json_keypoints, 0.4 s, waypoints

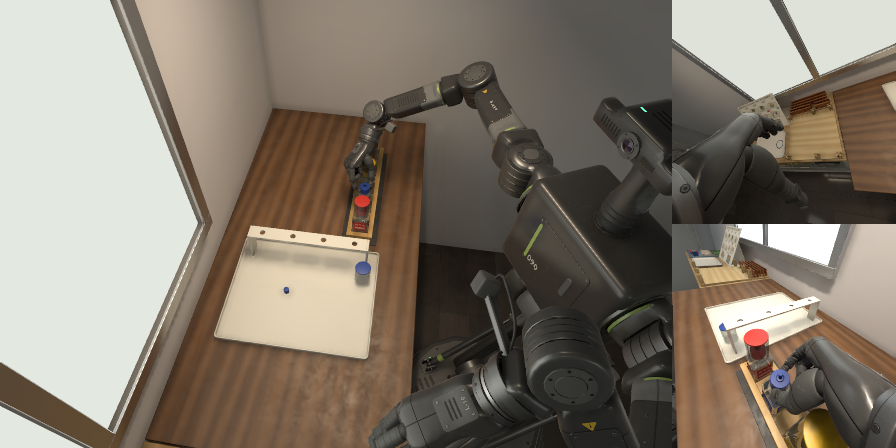R 269 -544 127, -10 50 -86, 98 22 1, 15, tips 16 26 124, 15 67 125, 6 45 63, -10 43 56, -22 42 51. L 478 234 560, 0 0 -100, -100 0 0, 96, tips 15 12 123, 21 -106 124, 4 -106 125, -13 -107 122, -28 -104 102. Base. Camera 618 339 1154, -17 -59 -79, -96 28 0
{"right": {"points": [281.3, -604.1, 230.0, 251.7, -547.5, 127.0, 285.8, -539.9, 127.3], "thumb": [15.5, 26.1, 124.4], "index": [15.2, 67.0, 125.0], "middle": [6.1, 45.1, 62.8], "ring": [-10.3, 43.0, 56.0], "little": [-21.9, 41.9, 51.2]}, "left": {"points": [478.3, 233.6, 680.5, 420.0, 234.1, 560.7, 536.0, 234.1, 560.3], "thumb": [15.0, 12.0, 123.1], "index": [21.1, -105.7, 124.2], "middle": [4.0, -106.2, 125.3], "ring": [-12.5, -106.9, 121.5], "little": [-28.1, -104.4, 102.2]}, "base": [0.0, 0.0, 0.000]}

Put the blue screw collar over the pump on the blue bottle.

{"right": {"points": [280.4, -603.7, 228.0, 249.2, -547.5, 124.9, 286.6, -539.2, 125.2], "thumb": [15.5, 24.5, 124.6], "index": [15.0, 69.7, 125.3], "middle": [6.1, 44.4, 62.6], "ring": [-10.4, 43.3, 55.9], "little": [-21.4, 41.2, 51.3]}, "left": {"points": [478.5, 234.2, 680.3, 420.4, 234.3, 560.4, 536.4, 234.2, 560.2]}, "base": [0.3, 0.0, 0.000]}
